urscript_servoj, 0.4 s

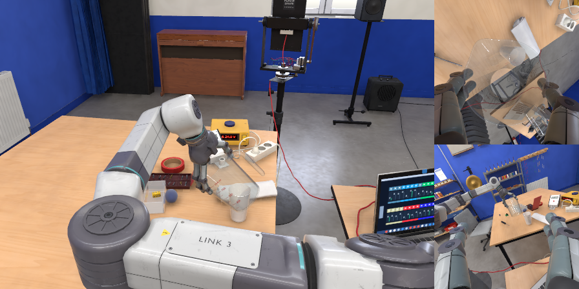R joints 39 39 -20 120 -72 57 -116, 467 -32 395, 12 99 -12, 95 -14 -27, 126, tips 0 -75 146, 12 74 147, -12 74 147. L joints 70 92 -58 89 -69 72 -37, 552 518 247, 36 -31 -88, 77 -44 46, 109, tips 0 63 146, 12 -64 147, -12 -62 147. Torso joints 196. Camera -198 423 740, 87 11 -47, 13 -99 0
servoj([0.6747, 0.6813, -0.3467, 2.0917, -1.2502, 0.9941, -2.0314]) # right
rq_move(0) # right
set_thumb([0.000, -0.075, 0.146]) # right
set_index([0.012, 0.074, 0.147]) # right
set_middle([-0.012, 0.074, 0.147]) # right
servoj([1.2283, 1.6124, -1.0082, 1.5557, -1.2028, 1.2494, -0.6444]) # left
rq_move(35) # left
set_thumb([0.000, 0.063, 0.146]) # left
set_index([0.012, -0.064, 0.147]) # left
set_middle([-0.012, -0.062, 0.147]) # left
set_torso([0.196])

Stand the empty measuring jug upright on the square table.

servoj([0.6748, 0.6809, -0.3467, 2.0907, -1.2497, 0.9947, -2.0322]) # right
servoj([1.1842, 1.7043, -0.9872, 1.6033, -1.5318, 1.2138, -0.6907]) # left
rq_move(65) # left
set_thumb([0.000, 0.029, 0.146]) # left
set_index([0.012, -0.036, 0.149]) # left
set_middle([-0.012, -0.031, 0.148]) # left
